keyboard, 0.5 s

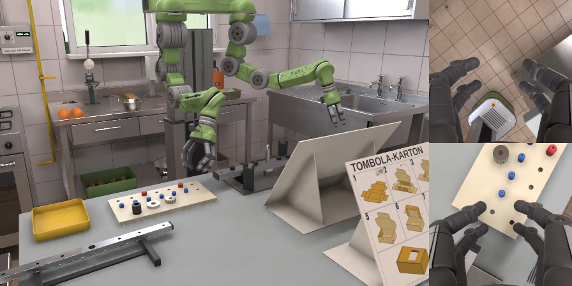R -75 462 1163, -26 87 -42, -84 1 54, 36, tips 18 -26 146, 18 26 147, -18 27 147, -18 -27 147. L 571 415 1592, 33 94 -6, -18 0 -98, 57, tips 18 37 146, 18 -36 147, -18 -36 147, -18 37 147. Base. Camera 554, 0 31 95, 100 1 0

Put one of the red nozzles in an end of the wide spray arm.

R> a54 f35 s11 e2
